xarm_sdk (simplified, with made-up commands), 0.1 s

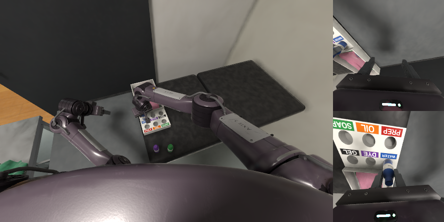R 516 160 95, 22 13 -97, -52 85 0, 31. L 482 390 173, 42 -4 -91, 9 100 0, 78. Base. Camera 124 3 778, 52 0 -85, 1 -100 0
right.set_servo_cartesian([515.9, 159.7, 95.0, -179.7, 14.9, -148.4])
right.set_gripper_position(239)
left.set_servo_cartesian([481.6, 389.9, 173.1, -179.8, 24.9, 175.1])
left.set_gripper_position(604)
base.move(0.0, 0.0, 0.0)

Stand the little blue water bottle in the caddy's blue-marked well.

right.set_servo_cartesian([516.0, 159.5, 85.7, -179.7, 14.9, -148.4])
right.set_gripper_position(220)
left.set_servo_cartesian([481.7, 389.9, 173.0, -179.8, 24.9, 175.1])
base.move(0.1, -0.1, 0.0)
